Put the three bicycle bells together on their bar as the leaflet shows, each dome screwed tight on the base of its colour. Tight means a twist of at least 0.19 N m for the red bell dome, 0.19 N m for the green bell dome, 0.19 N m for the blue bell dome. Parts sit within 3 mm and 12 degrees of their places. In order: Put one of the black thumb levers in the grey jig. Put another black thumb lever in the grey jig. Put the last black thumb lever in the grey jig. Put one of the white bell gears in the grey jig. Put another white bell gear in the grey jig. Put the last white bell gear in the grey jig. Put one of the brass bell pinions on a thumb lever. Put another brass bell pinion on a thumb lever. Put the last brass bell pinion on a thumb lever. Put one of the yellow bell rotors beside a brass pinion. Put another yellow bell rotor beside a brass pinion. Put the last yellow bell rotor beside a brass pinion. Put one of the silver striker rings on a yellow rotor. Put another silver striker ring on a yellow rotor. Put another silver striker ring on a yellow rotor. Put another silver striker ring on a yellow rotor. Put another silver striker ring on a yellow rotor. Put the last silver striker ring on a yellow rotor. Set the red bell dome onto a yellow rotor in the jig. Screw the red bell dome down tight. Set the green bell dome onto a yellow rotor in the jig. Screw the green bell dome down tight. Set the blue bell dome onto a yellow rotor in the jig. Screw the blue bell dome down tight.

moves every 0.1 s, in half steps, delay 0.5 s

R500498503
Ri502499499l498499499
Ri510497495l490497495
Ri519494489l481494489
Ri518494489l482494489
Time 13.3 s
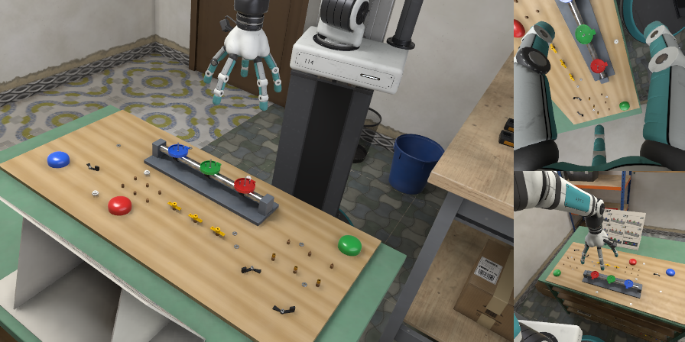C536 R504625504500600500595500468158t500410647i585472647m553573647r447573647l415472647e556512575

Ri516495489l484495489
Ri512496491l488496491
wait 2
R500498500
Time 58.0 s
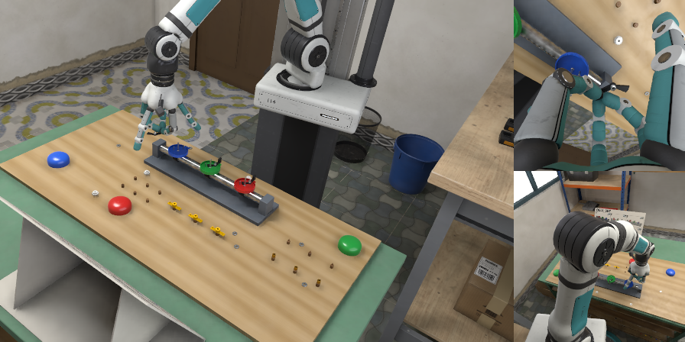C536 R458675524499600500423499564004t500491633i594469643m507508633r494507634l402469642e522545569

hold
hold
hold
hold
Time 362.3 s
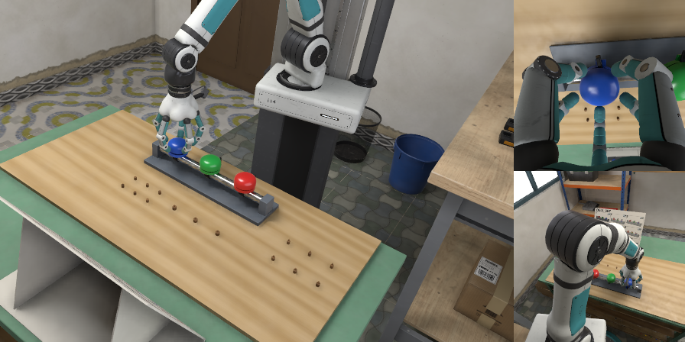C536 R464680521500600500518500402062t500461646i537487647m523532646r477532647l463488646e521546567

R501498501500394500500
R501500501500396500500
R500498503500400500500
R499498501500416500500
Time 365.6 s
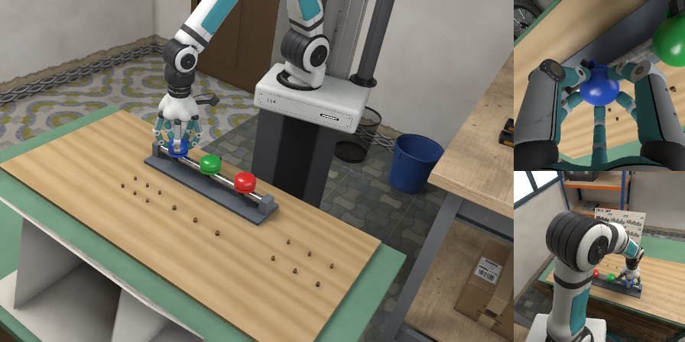C536 R464680521500600500434500425049t500468646i531489646m519526646r481526646l469490646e521546566

R501498501499604501500
R501498501499606501500
R500498500500606500500
R499498501500604500500
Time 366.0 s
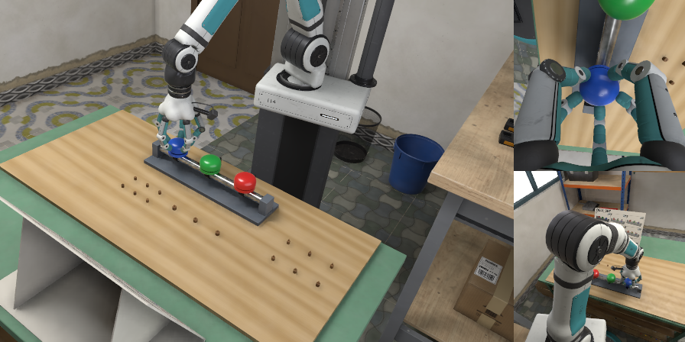C536 R464680521500600500400500493049t500468646i531489646m519526646r481526646l469490646e521547566

R500498503500604500500
R501498501500604500500
R501498501500606500500
R501498501499606501500i483508492m491486494r510484492
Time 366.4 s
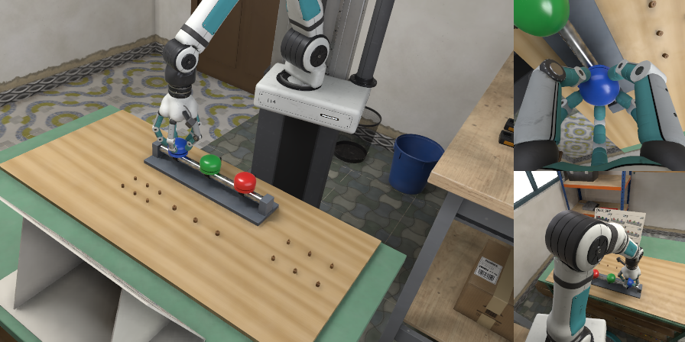C536 R464680521500600500424500565049t500468646i531489646m519526646r481527646l469490646e521546566

R501498501499604501500
R500498503500590500500
R499498501500570500500
R500498500500542500500
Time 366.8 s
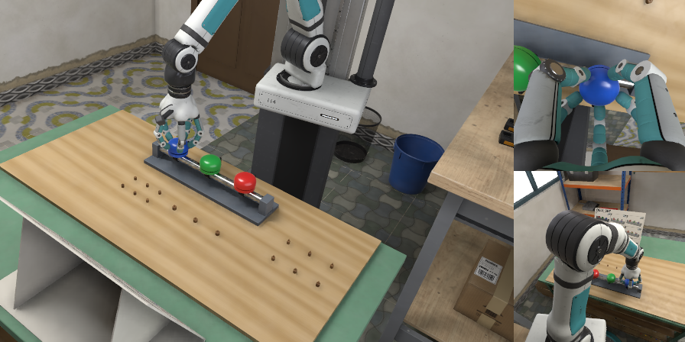C536 R464680521500600500491500600049t500468646i531489646m519526646r481527646l469490646e521546566

hold
hold
Rt500510496i485508493m492487494r509486493l515505494
R500498503500496500500t500505499i493504498m496494498r504493498l507502498
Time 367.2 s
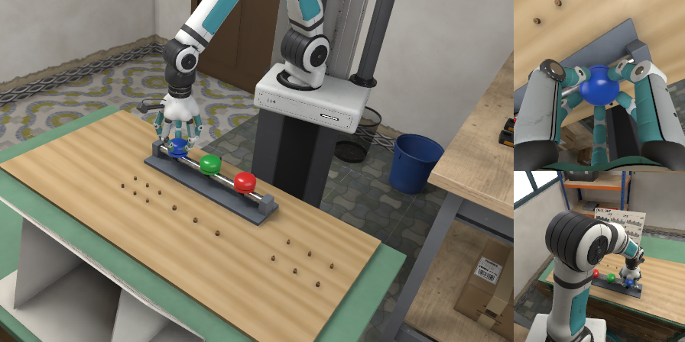C536 R464680521500600500557500582049t500468646i531489646m519526646r481526646l469490646e521546566

R500498503500492500500t500499500i500499500m500500501r500500501l499500500
R501498501500486500500m501500500r500501500
R501498501500472500500i501500499m501500499
R501500501500456500500t500499499i501500499m501500499r500501499l500500499
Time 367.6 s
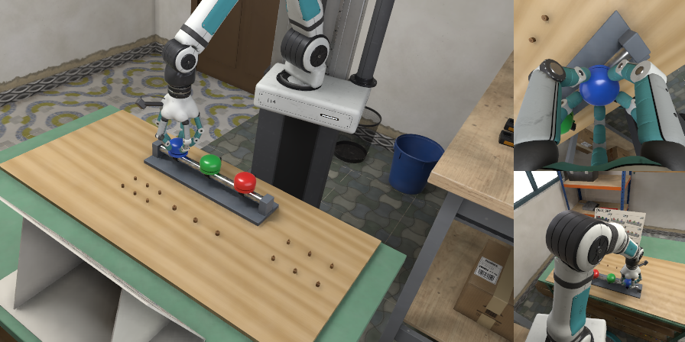C536 R464680521500600500567500574049t500468646i531489646m519526646r481527646l469490646e521546566

R500500503500430500500t500498500i502500500m501501500r499502500l498500500
R500500503500406500500t500496500i503499500m503503500r498504500l496499500
R499498501499396499500t500496500r498503500l497499500
R500498500499396499500t500498500i503499500
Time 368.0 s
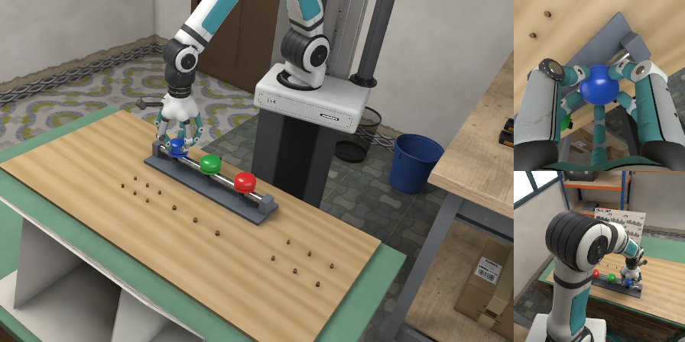C536 R464680521500600500558500582052t500466646i533488647m520528646r480528647l467489646e521546566

R501498501500396500500t500499500r499501500l499500500
R501500501500394500500r499501500l499500501
R501498501500394500500t500499501i501500500
R500498503500396500500
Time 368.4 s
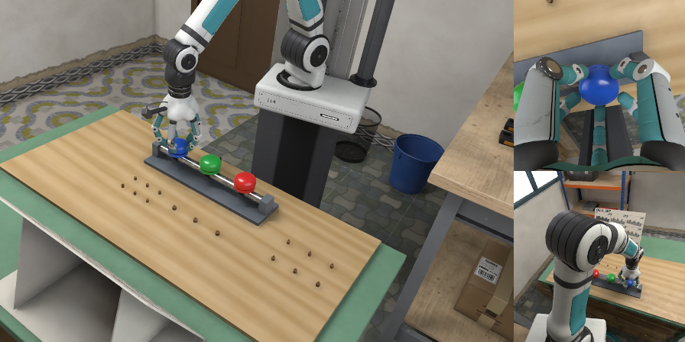C536 R464680521500600500499500600059t500462646i535488646m522530646r479531647l465488646e521546566

R500498503500396500500m500501500l499500500
R499500501500394500500
R500500500499394499500
R500498500499394499500
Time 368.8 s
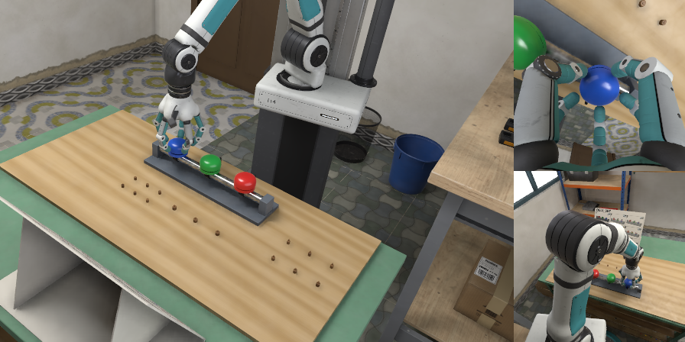C536 R464680521500600500429500570062t500461646i537487646m523531646r477532647l463488646e521546566

R500498503500396500500
R500498503500396500500
R501498501500394500500
R501498501500394500500
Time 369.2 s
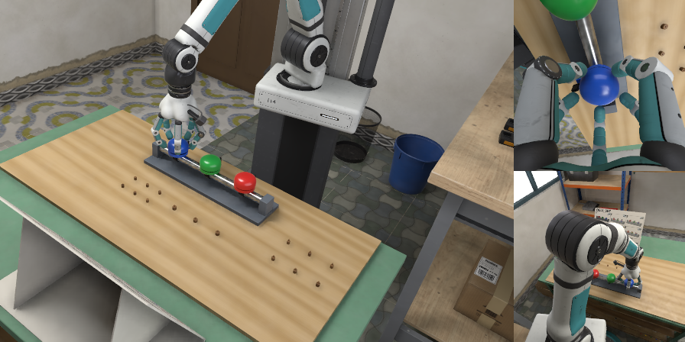C536 R464680521500600500400500500063t500461647i537488646m523532646r477532647l462488647e521546566

R501500501500396500500
R500500500500396500500
R500498500499394501500
R500498503499394501500
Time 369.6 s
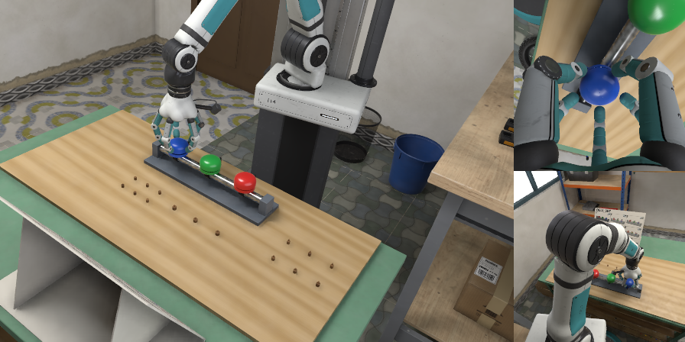C536 R464680521500600500429500430063t500461647i537488646m523532646r477532647l462488647e521546566

R500498503500396500500
R501498501500396500500
R500498500500394500500
R501498501500394500500
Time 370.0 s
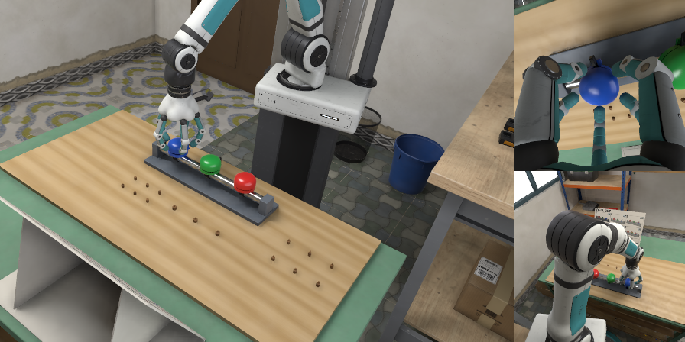C536 R464680520500600500499500400063t500461647i537488646m523532646r477532647l462488647e521546566

R500500503500396500500
R500500503500396500500
R500498503499394501500
R501498501499398501500
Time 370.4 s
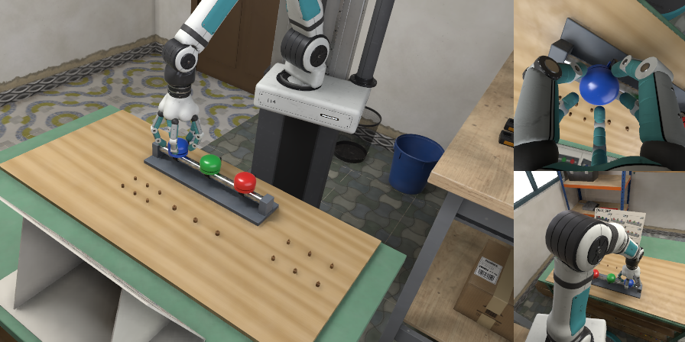C536 R464680521500600500570500428063t500461647i537488646m523532646r477532647l462488647e521546567

R501498501500416500500
R500498500500440500500
R499498501500468500500
hold
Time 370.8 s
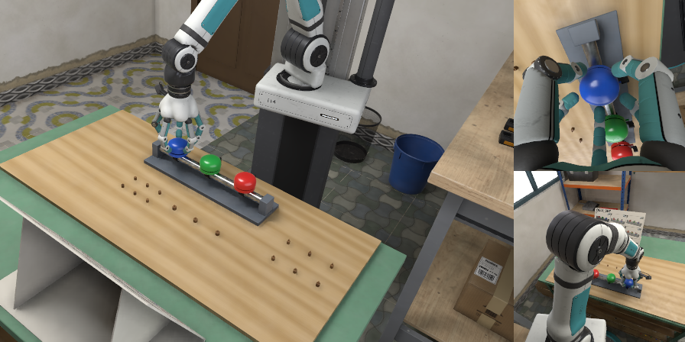C536 R464680521500600500600500498063t500461647i537488646m523532646r477532647l462488647e521546567

hold
R501500501
hold
hold
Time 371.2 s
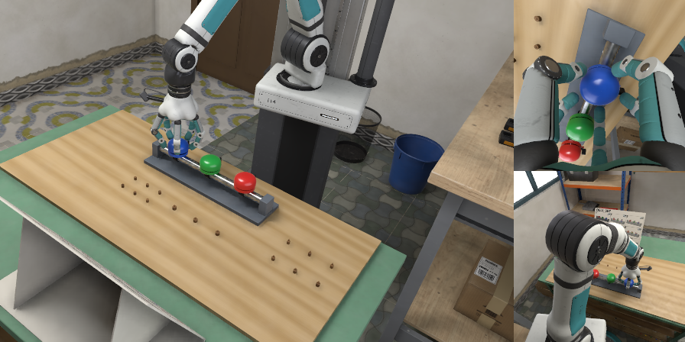C536 R464680521500600500590500543063t500461647i537488646m523532646r477532647l462488647e521546566

R501498501500504500500t500504500i497501500m499498500r502497500l503501500
R501498501500508500500t500506500i496502500m498496500r503496500l505501500
R500498503500516500500i496502500r503496500
R499498501500528500500t500506500i496502500m498497500r503496500l505501500
R500498500500546500500t500501500i496501500m498497500r502496500l505502500
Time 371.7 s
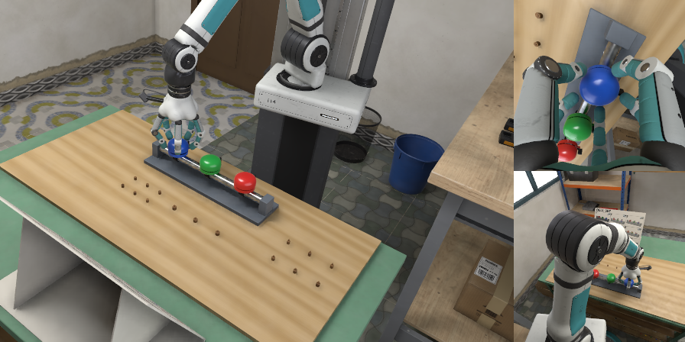C536 R464680521500600500590500543063t500461647i537488646m523532646r477532647l462488647e521546566

R501500501500564500500i496501500m498497501r500499500
R501500501500582500500i500499500m499499501l500501500
R500500503500596500500t500508497i493503497m496496498r504493497l507502497
R501500501500604500500t500513495i487505494m492490494r508487494l514504494
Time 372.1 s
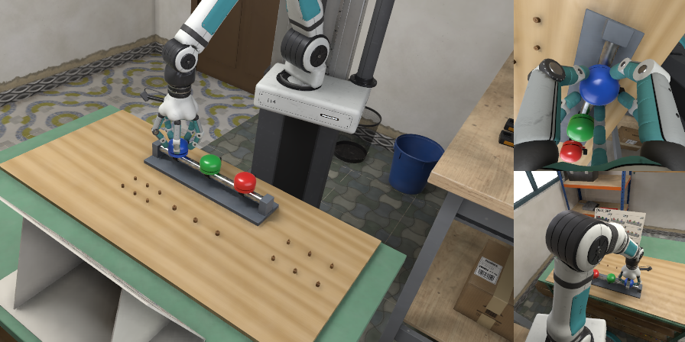C536 R464680521500600500595500532053t500466647i533489646m521528646r480529647l467489647e521546566

R501500501500606500500t500516494i481507492m489486492r511482492l519506492
R501500501500604500500
R501498501500604500500i483506493r510484492
R501498501500604500500
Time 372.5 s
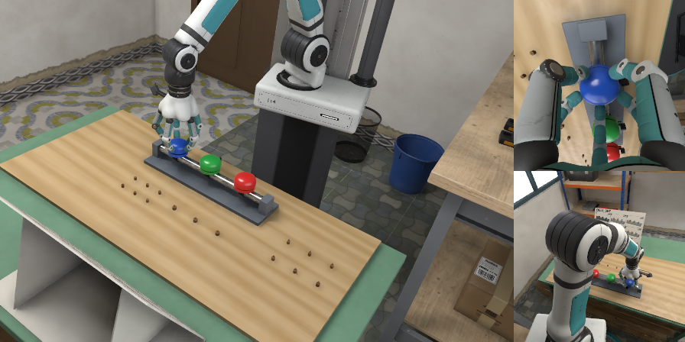C536 R464680521500600500597500475052t500467647i532489647m520527647r481528647l468490647e521546566

R500500500500606500500
R500500500500606500500
R500498500500604500500
R500498500499604499500
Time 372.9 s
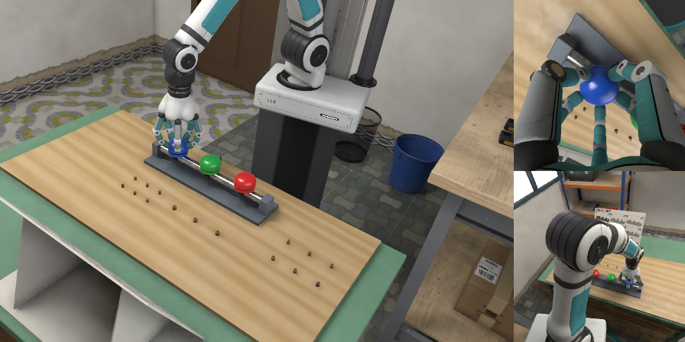C536 R464680521500600500551500414049t500468646i531490646m519526646r482527646l470490646e521546567

R500500500499606499500
R500498500500606500500
R500498500500604500500
R500498500499604501500
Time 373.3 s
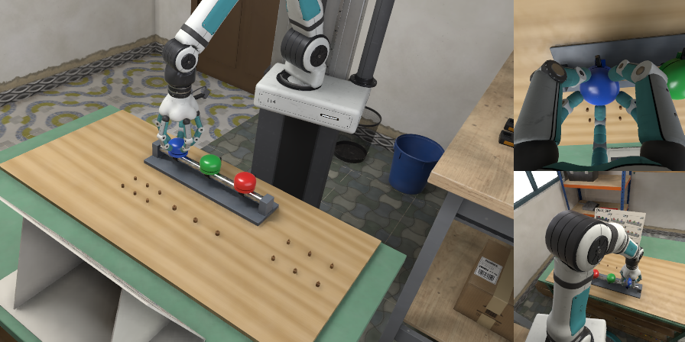C536 R464680521500600500476500403049t500468646i531490646m519526646r482527646l470490646e521546566

R500498500499604501500
R500498500500606500500
R499498501500606500500
R499498501500604500500
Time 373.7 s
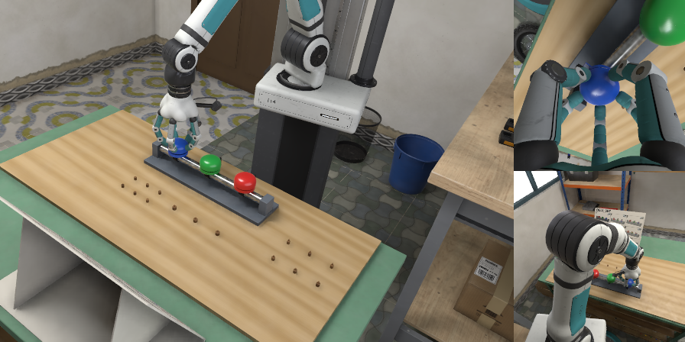C536 R464680521500600500415500447049t500468646i531490646m519526646r482527646l470490646e521546566

R499498501499604501500
R499498501499606501500
R499498501499606501500
R499498501500604500500
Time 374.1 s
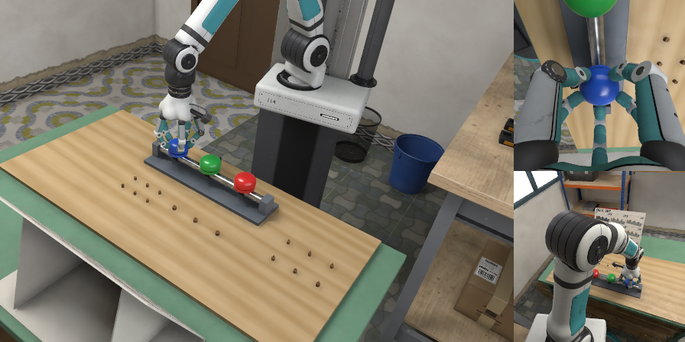C536 R464680521500600501402500522049t500468646i531490646m519526646r482527646l470490646e521546566

R500498503500604500500l518505492
R500498503500604500500
R500498503500604500500
R500498503500604500500
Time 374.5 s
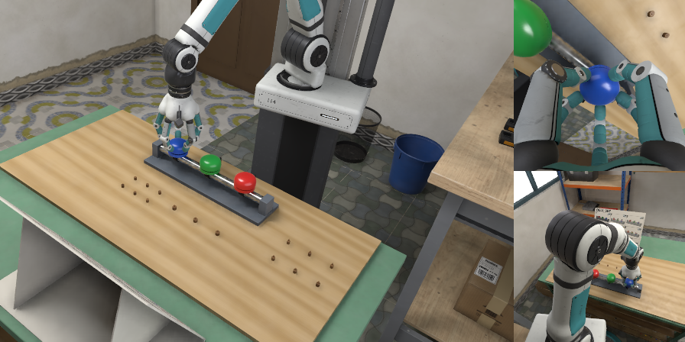C536 R464680521500600500446500584049t500468646i531490646m519526646r482527646l470490646e521546566

R500498503500590500500
R501498501500570500500
R501498501500542500500
R500498503500518500500
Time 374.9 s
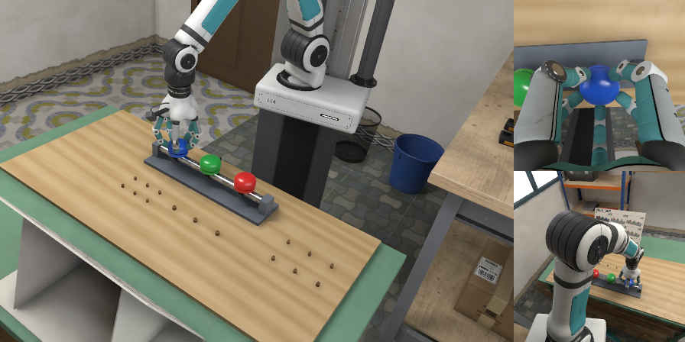C536 R464680521500600500520500598049t500468646i531490646m519526646r482527646l470490646e521546566

hold
hold
R501498501501496501500t500509497i489503496m493491496r506489496l512503495
R501498501501494501500t500502499i497501499m498498499r502497499l503501499
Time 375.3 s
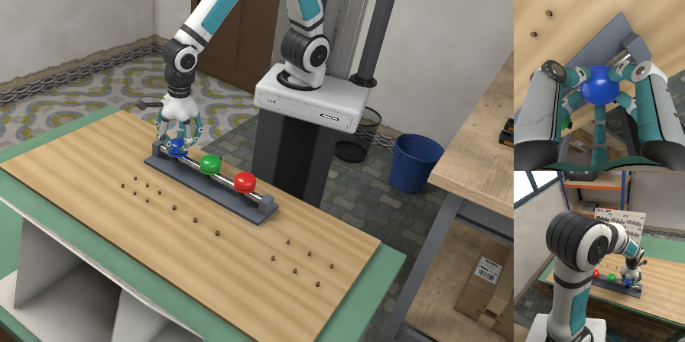C536 R464680521500600500566500575049t500468646i531490646m519526646r482527646l470490646e521546567

R500498503500492500500t500499500i500499500m501500500r500501500l499500500
R500498503499486499500i501500500m501500500
R501500501500472500500m501501500r500501500
R501500501500456500500t500499500i501500500l499500500
